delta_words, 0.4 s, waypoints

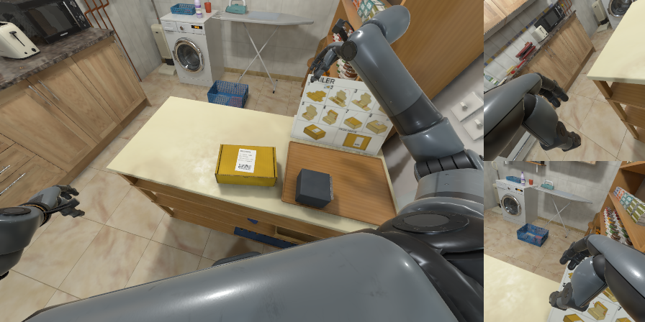R 264 295 598, -39 91 16, 27 -5 96, 52, tips 17 12 123, 27 81 125, 6 81 125, -16 81 121. L -548 514 189, -11 98 13, 66 17 -73, 60, tips 17 -8 124, 27 -85 125, 6 -85 125, -16 -86 121. Base. Head -12 55. Camera 1478, 0 82 57, 100 0 0

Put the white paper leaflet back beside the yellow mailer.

R right 137 down 5 away 49 tipaway 0 close 1t500500501i500500500m500500500r500500500 L right 0 close 1t500500500i500500499m500500500r500500500 B500500500 E499499
